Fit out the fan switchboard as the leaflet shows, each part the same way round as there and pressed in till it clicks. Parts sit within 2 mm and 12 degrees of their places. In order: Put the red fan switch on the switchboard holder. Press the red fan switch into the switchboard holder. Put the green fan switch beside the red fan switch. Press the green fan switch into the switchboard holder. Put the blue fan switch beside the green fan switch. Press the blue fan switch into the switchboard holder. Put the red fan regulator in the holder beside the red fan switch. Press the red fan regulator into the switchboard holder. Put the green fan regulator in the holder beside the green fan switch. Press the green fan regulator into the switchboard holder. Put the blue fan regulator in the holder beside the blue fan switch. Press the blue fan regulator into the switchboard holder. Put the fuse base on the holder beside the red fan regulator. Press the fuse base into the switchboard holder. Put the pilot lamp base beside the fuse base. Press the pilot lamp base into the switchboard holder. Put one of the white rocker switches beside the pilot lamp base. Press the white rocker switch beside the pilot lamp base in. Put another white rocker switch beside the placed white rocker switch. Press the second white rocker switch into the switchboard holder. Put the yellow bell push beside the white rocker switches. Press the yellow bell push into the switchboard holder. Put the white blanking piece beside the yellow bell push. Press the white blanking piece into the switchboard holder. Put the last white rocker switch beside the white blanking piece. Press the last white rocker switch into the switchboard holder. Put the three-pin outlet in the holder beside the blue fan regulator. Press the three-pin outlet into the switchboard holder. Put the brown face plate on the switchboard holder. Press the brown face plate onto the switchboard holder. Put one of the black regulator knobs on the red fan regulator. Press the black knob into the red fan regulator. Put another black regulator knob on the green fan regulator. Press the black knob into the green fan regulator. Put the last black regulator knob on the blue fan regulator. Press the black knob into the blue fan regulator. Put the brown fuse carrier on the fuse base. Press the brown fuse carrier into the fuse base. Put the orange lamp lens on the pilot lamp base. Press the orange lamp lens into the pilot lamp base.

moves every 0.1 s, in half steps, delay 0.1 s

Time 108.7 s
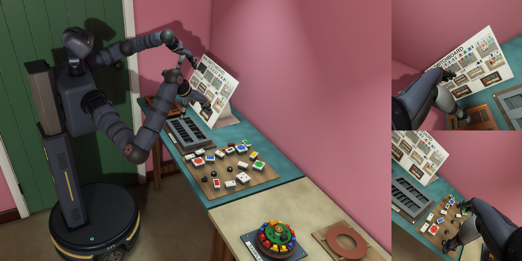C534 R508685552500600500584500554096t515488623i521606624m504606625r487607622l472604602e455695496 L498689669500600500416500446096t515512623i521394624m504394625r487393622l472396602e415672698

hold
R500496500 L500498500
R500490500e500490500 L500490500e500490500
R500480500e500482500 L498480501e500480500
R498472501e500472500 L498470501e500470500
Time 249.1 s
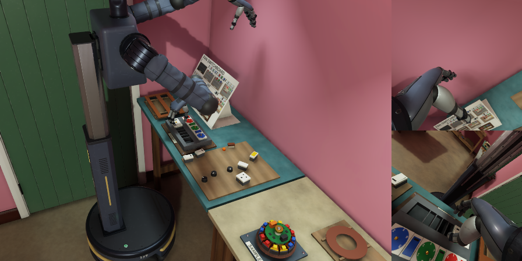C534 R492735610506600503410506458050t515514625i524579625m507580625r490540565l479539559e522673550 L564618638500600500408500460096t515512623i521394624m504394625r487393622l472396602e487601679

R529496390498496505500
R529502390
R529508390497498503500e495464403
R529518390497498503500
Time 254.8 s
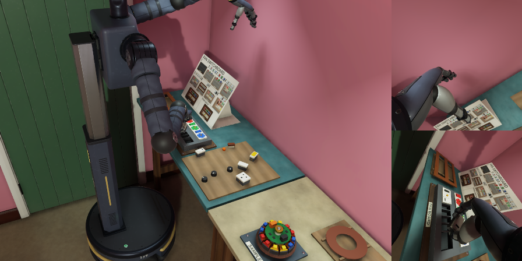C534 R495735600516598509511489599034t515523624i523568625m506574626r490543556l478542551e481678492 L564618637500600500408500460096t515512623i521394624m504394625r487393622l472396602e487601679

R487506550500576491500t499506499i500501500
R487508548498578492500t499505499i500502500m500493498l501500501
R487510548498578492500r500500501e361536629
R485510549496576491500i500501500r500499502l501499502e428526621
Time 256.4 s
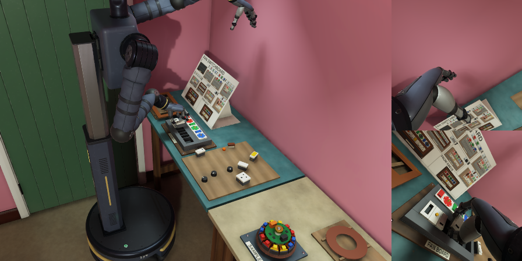C534 R491740618524596486588484545034t515522624i524567625m506574626r490543556l478541551e434699536 L564618638500600500408500460096t515512623i521394624m504394625r487393622l472396602e487601679

R506484469502456504500m500490497
R511490456502438504500t500511498i500499500m500489497e584486380
R514492449502430505500t500515497i500498499m500488496e616472368
R515494447502426508500i500497499e637452372
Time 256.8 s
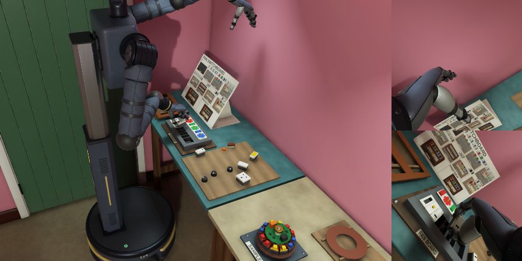C534 R492737612525597496568486572033t515522624i523567625m506574625r489543556l478541551e443698521 L564618638500600500408500460096t515512623i521394624m504394625r487393622l472396602e487601679

R514494449499424507500e652430385
R512494453499424507500e658412404
R513498450497426508500i499499500
R513498450497430508500
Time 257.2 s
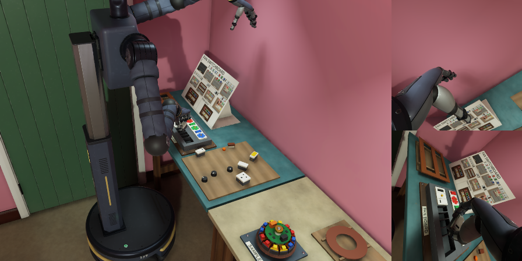C534 R495736601519598508519489598033t515522624i524566624m506574625r489543556l478541551e474684496 L564618637500600500408500460096t515512623i521394624m504394625r487393622l472396602e487601679

R514500454497434508500
R515500456496438506500
R515500460495442504500
R514500463495444504500
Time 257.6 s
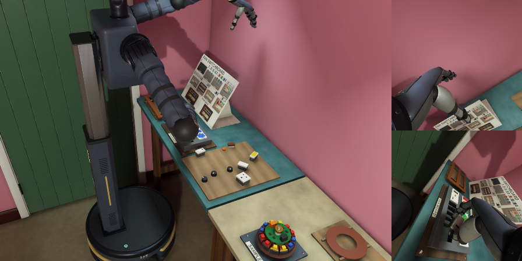C534 R497736592511599512471492595033t515522624i523567624m506574625r489543556l478541551e500663490 L564618637500600500408500460096t515512623i521394624m504394625r487393622l472396602e487601679

R513502461495442504500
R514502458495438502500
R513504457495432502500t500513497i500499500m500489497
R512506455493426503500
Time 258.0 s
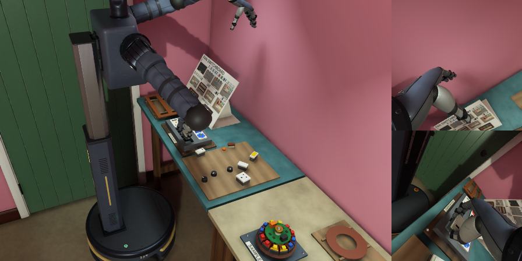C534 R500736583504599512433494574033t515522624i523567624m506574625r489543556l478541551e511652492 L564618638500600500408500460096t515512623i521394624m504394625r487393622l472396602e487601679

R513510457492424502500
R513512457491424500500m500489497
R513516457491424500500t500512498m500490497
R513518457492424497500t500511498i500499500
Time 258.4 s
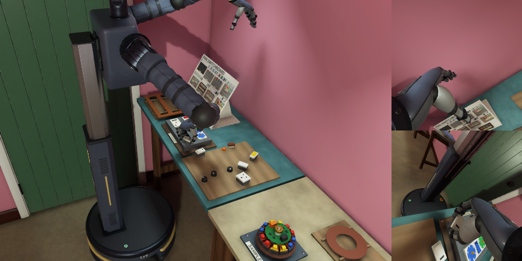C534 R502738573498600507404496527033t515523624i523567625m507574626r489543556l478541551e516653498 L564618637500600500408500460096t515512623i521394624m504394625r487393622l472396602e487601679

R511522456492424497500
R511524456493424494500t500511498i499500500
R509522463493432494500t500510498
R507516473496448495500t500509498i500501500m500491497
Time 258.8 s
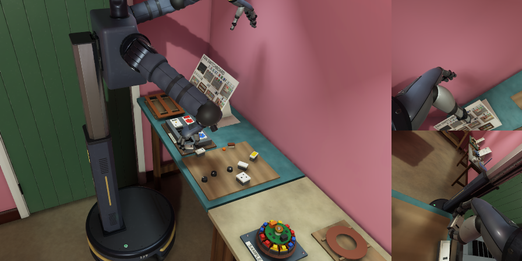C534 R504743564498600502404499473033t515522624i523567625m507574626r489543556l478541551e520656505 L564618637500600500408500460096t515512623i521394624m504394625r487393622l472396602e487601679

R506522484497468497500
R501538493497486499500t500510498m500490497
R499542498t501513497i500498499m499488496
R500532500t501515497i499497500m499487496
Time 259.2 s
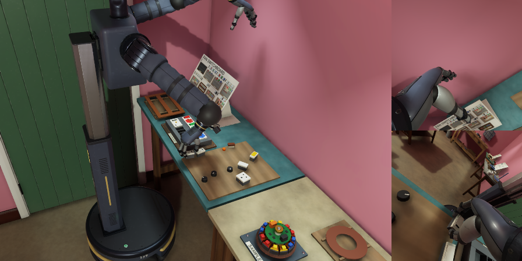C534 R505749560499600500411499454034t515522624i524567625m507574625r489543556l478541551e521659510 L564618638500600500408500460096t515512623i521394624m504394625r487393622l472396602e487601679

R500520500t501516497m499486496
R500512500t500517496i499497499m500486495e503500507
R500506500t500515497m500488496
R500504500t499513498i500499500m501489497
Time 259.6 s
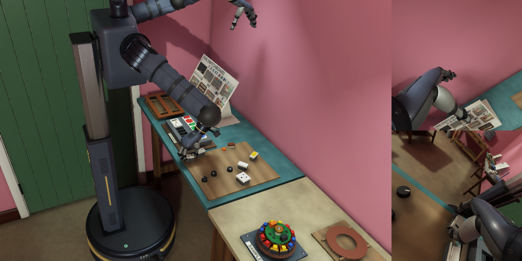C534 R505753560499600500411499454032t516523624i523566624m506573625r489543556l478541551e521661512 L564618637500600500408500460096t515512623i521394624m504394625r487393622l472396602e487601679

Ri500500501
Rt499514497i500499500m500488497
Rt499512497i500500499m500490497
Rt499507499i500500499m500494499
Rt500501500i500500501m500499500
Rt500498500i500501501m500501500
Rt500497500i500503501m500502500
Rt500496500i500504500m500503500
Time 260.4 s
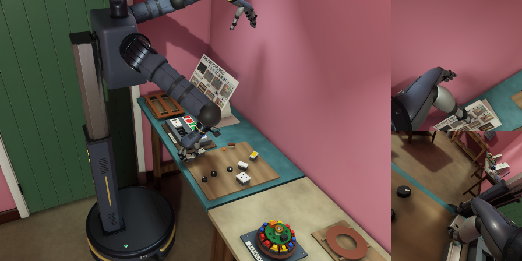C534 R505753560499600500411500454035t516521625i524567625m506575625r489543556l478541551e521661512 L564618638500600500408500460096t515512623i521394624m504394625r487393622l472396602e487601679

Rt500493500i500511500m500507500r500499502l500499502
Rt500493500i500512500m500508500l500499503
Ri500509500m500504500r500498506
Rm500499500r500500504l501499505
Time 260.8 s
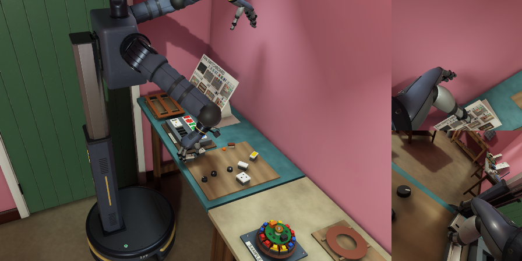C534 R505754560500600500411500454050t515515625i524577625m506582625r490542558l478540553e521661512 L564618638500600500408500460096t515512623i521394624m504394625r487393622l472396602e487601679

Rm500498500r500499503
R500498500r500500502l501499504
Rr500500502
Rr500500502l500500502
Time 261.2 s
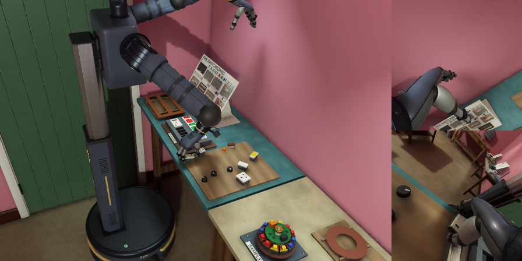C534 R505753560500600500411500454054t515512625i524581625m506581625r490541563l479539558e521661512 L564618637500600500408500460096t515512623i521394624m504394625r487393622l472396602e487601679

Rr500500502
R500498500
hold
R500492500r500499501
R500482500
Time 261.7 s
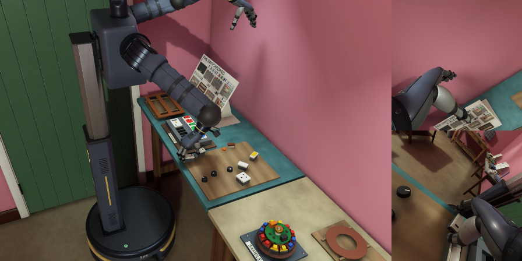C534 R505753560500600500411500454054t515512625i524581625m506581625r490541565l478539560e521661512 L564618637500600500408500460096t515512623i521394624m504394625r487393622l472396602e487601679

R500468500
R498452501
R498454501
R500476500
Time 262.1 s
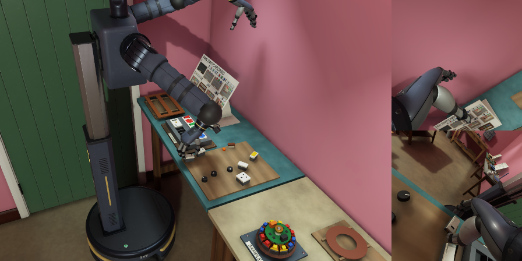C534 R505746560500600500411500454054t515512625i524581625m506581625r490540566l478539560e522657510 L564618637500600500408500460096t515512623i521394624m504394625r487393622l472396602e487601679

hold
hold
hold
hold
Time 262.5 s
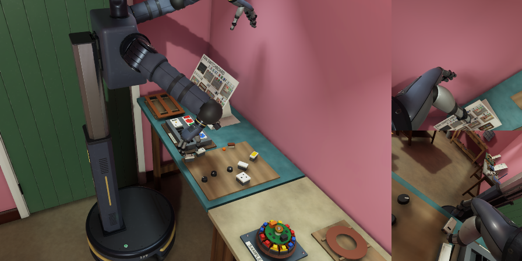C534 R505743560500600500411500454054t515512625i524581625m506581625r490540566l478539560e522656509 L564618637500600500408500460096t515512623i521394624m504394625r487393622l472396602e487601679

R496500502500514500500
R495500502500526500500
R494498501500530500500
R495500502500528500500
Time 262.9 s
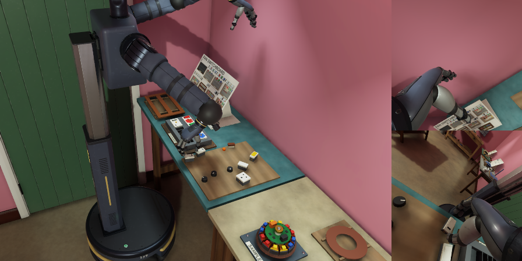C534 R505743561500600500407500463054t515512625i524581625m506581625r490540566l478539560e521656507 L564618638500600500408500460096t515512623i521394624m504394625r487393622l472396602e487601679

R496500502500516500500
hold
hold
hold
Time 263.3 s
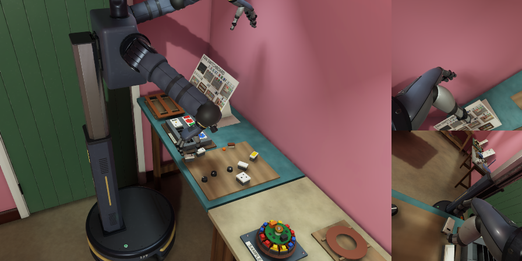C534 R504743561500600500403500475054t515512625i524581625m506581625r490540566l478539560e520656505 L564618637500600500408500460096t515512623i521394624m504394625r487393622l472396602e487601679

R500526500
R500550500499502498500
R500546500
R500528500
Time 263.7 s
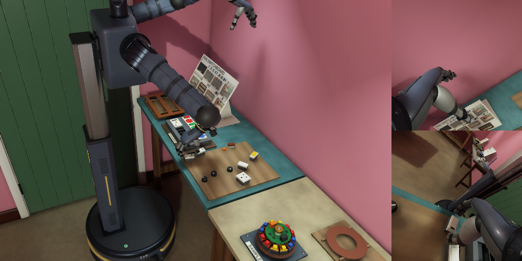C534 R504750561500600499403500476054t515512625i524581625m506581625r490540566l478539560e519658506 L564618637500600500408500460096t515512623i521394624m504394625r487393622l472396602e487601679

R499514498
hold
hold
hold
Rt500504500i500496500m500496500
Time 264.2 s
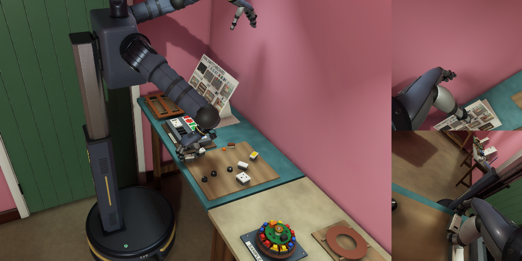C534 R504753561500600500403500476054t515512625i524581625m506581625r490540566l478539560e519660508 L564618637500600500408500460096t515512623i521394624m504394625r487393622l472396602e487601679

Rt500507500i500493500m500492500
Rt500511499i500495500m500495499r500500499l501500499
Rt500502500m500498500r500501500l501500500
Ri500495500m500499500
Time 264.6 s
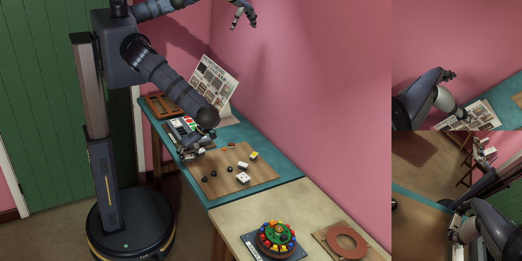C534 R504753561500600500403500476041t515519624i524575625m506575625r490540566l479539559e519660508 L564618638500600500408500460096t515512623i521394624m504394625r487393622l472396602e487601679

Rt501514497i499491498m500491498r500500499l500500499
Rt503532490i498484496m500484495r500500497l500500497
Rt504543483i498481494m499481493
R500498500i498481495r500500497l501500497
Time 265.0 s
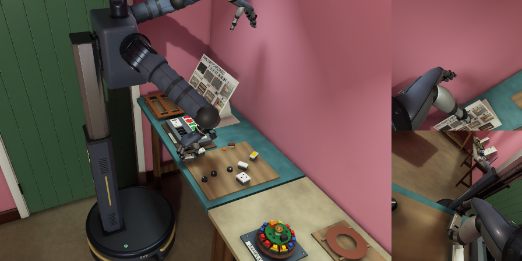C534 R504753561500600500403500476037t516521624i523573625m506573624r490540564l479539558e519660508 L564618637500600500408500460096t515512623i521394624m504394625r487393622l472396602e487601679

R500484500t504540484i498478494m499480493r500500497
R501468502t504539485i498478494l501501498
R498452501t503536487i499479495m500481494r500500497l500501498
R497444503501504502500t502532489i499482496m500483495l500500498e505470482
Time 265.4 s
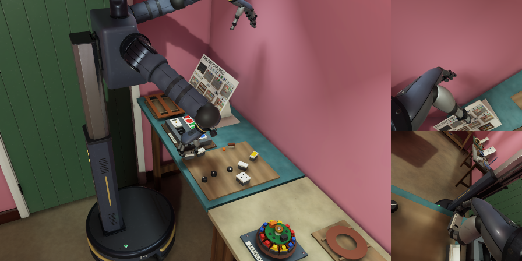C534 R504748561501600500403501476036t516522624i523573625m506573625r490540561l479540555e519659506 L564618638500600500408500460096t515512623i521394624m504394625r487393622l472396602e487601679

R497454517503526503500t502528492i499485497m500486496r500501497l500500498e502474479
R494470531503550503500t501524493i498487497m500488496l500501498
R491478539504566505500t501520495i499489498m500489497r500501498
R489480544506574504500t501518496i499490498m500490497r500501498l500501499
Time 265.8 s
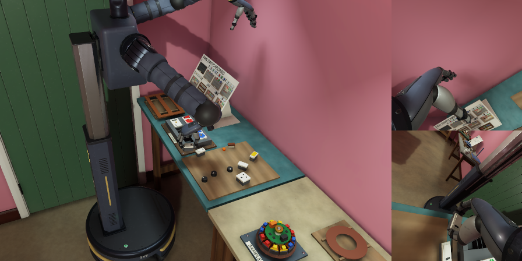C534 R503739566499600502400499501037t515522624i523573625m506573625r490541558l478541552e519654502 L564618638500600500408500460096t515512623i521394624m504394625r487393622l472396602e487601679

R487482548508576503500l500501499
R487486548507576501500t501521495i499489498m499489497r500501499
R487490550509576500500t502526493i499487497m499487496r499502499
R487494550509576500500t503529491i498485496m499486495
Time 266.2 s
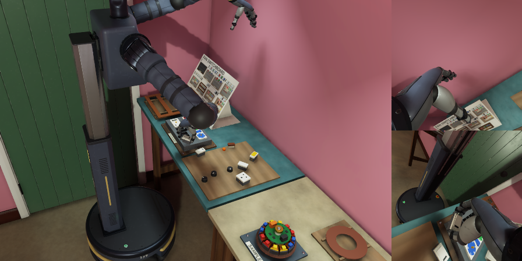C534 R501736576500600506416496555037t515521624i524573625m506573625r490542556l478542551e514652495 L564618637500600500408500460096t515512623i521394624m504394625r487393622l472396602e487601679

R487498548508570498500t503530491m500485495
R487500543507564497500
R486500542507560497500t503530491
R485498540505556498500
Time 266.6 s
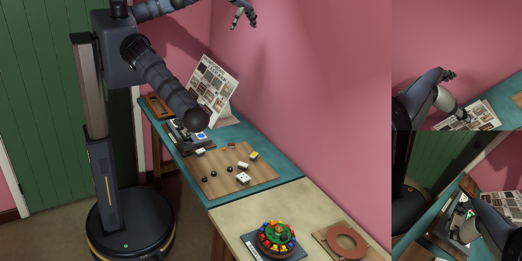C534 R499735586506599510454494589036t515521624i523572625m507573625r489543556l478542551e509653491 L564618637500600500408500460096t515512623i521394624m504394625r487393622l472396602e487601679

R485498540505554498500t503529491m499486495
R488500541506556495500t503528492i499486497
R488502545506562493500
R487504550503568492500
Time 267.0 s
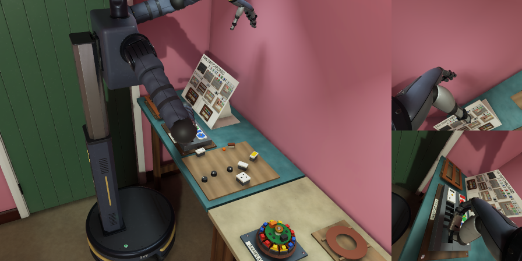C534 R496735595512599510494490599036t515521624i523572625m506572625r489543556l478542551e499664490 L564618637500600500408500460096t515512623i521394624m504394625r487393622l472396602e487601679

R488504551502574490500t502527492i499487497m500487496
R489506553502578490500t502526493
R487508554500578491500m499488496
R485510553498578490500m499488496
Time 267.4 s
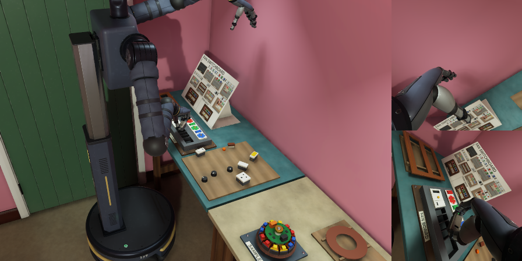C534 R494736606520598504546487588037t516521624i524572625m507573625r489543556l478542551e473687500 L564618637500600500408500460096t515512623i521394624m504394625r487393622l472396602e487601679

R486510555498578490500
R487510550498570492500
R491508537497552493500
R495512522496532495500
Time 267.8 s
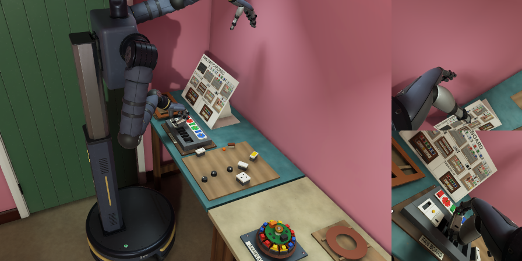C534 R491738616524597491584485553037t516521624i524572625m506573625r489543556l478542551e443700526 L564618638500600500408500460096t515512623i521394624m504394625r487393622l472396602e487601679

R498520510499514498500
R498520501500504500500
R499512498
hold
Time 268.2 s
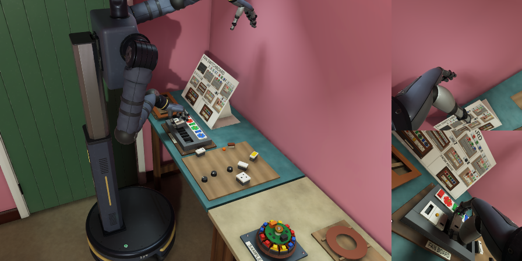C534 R491742618524596487588484544037t516521624i524572625m506573625r489543556l478542551e438701534 L564618637500600500408500460096t515512623i521394624m504394625r487393622l472396602e487601679

hold
hold
hold
R501504502
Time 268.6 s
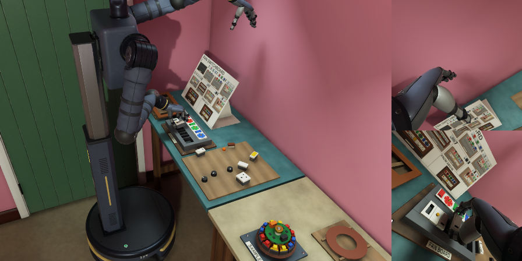C534 R491742618524596487588484544037t516521624i524572625m506573625r489543556l478542551e438701534 L564618638500600500408500460096t515512623i521394624m504394625r487393622l472396602e487601679

R499508503
R499510503
R498510501
R496506502
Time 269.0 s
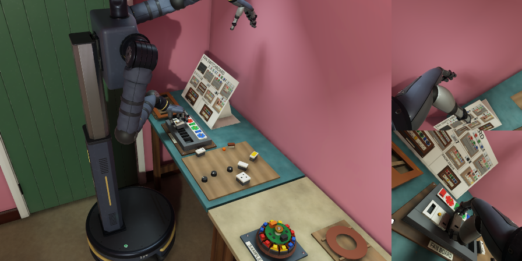C534 R491744618524596487588484544037t516521624i524572625m506573625r489543556l478542551e438701535 L564618638500600500408500460096t515512623i521394624m504394625r487393622l472396602e487601679

R495502502
R493500503
R492502502
R499504498507502510500
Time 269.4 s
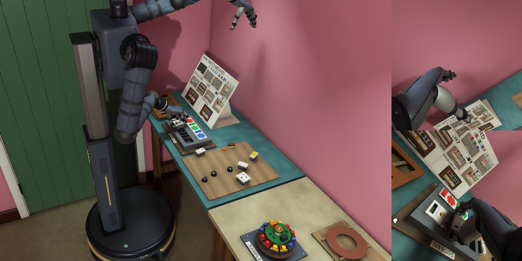C534 R490744619524596487588484544037t515521624i524572625m506573625r489543556l478542551e438701535 L564618638500600500408500460096t515512623i521394624m504394625r487393622l472396602e487601679

R506508495514502522500e514498483
R509510491519502527500e533500472
R510508493518502525500e545502468 L500500500
R508506494512500517500e534502478
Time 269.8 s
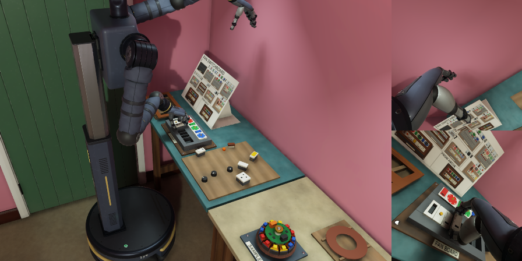C534 R491746618509600497591493541037t515522624i524573625m506573625r489543556l478542551e441700532 L564618638500600500408500460096t515512623i521394624m504394625r487393622l472396602e487601679

R505502498507500510500e515500489
hold
hold
hold
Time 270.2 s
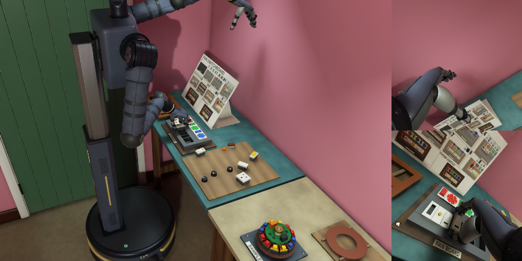C534 R491746618502600502591497541037t515521624i524573625m506573625r489543556l478542551e445701529 L564618638500600500408500460096t515512623i521394624m504394625r487393622l472396602e487601679

R502502499
Rt502520495i499490498m500490497
R500500500t500507499i500497499m500497499
R500498500t500499500i500501500m500501500
Rt500498500i500502500m500502500
Rt500497500i500503500m500503500
